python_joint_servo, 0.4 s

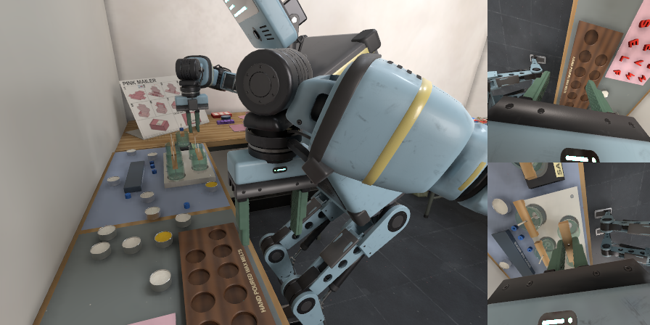R joints 132 68 -80 133 -76 101 -24, 379 -287 132, 0 0 -100, -100 -1 0, 15. L joints 140 87 -80 131 -72 108 -43, 344 390 163, 0 0 -100, 100 -1 0, 70. Torso joints 295. Base. Camera 467 688 408, -25 -88 -40, -96 28 -2
right.servo_j([2.311, 1.190, -1.400, 2.314, -1.319, 1.757, -0.425])
right.gripper.move(0.015)
left.servo_j([2.440, 1.516, -1.403, 2.290, -1.258, 1.888, -0.752])
left.gripper.move(0.070)
torso.move(0.295)
base.move(0.000, 0.000, 0.000)

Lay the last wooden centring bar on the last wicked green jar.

right.servo_j([2.237, 1.207, -1.431, 2.341, -1.406, 1.700, -0.431])
right.gripper.move(0.007)
